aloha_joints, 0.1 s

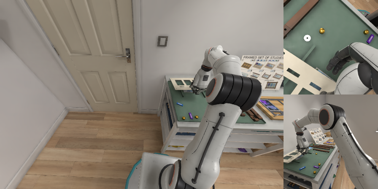R joints 17 30 71 -28 94 127, 707 -193 90, 60 9 -79, -79 -12 -61, 60, tips 21 26 176, 34 107 178, 9 107 178, -14 57 93, -31 56 85. Torso joints 340. Base. Camera 22 167 609, 70 10 -71, 15 -99 0
[0.293, 0.516, 1.245, -0.490, 1.641, 2.208, 0.44, 0.021, 0.026, 0.176, 0.034, 0.107, 0.178, 0.009, 0.107, 0.178, -0.014, 0.057, 0.093, -0.031, 0.056, 0.085, 0.340, 0.000, 0.000, 0.000]

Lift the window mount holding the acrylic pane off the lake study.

[0.292, 0.518, 1.243, -0.492, 1.641, 2.209, 0.44, 0.022, 0.025, 0.177, 0.034, 0.107, 0.178, 0.009, 0.107, 0.177, -0.014, 0.057, 0.093, -0.030, 0.056, 0.085, 0.340, 0.000, 0.000, 0.000]
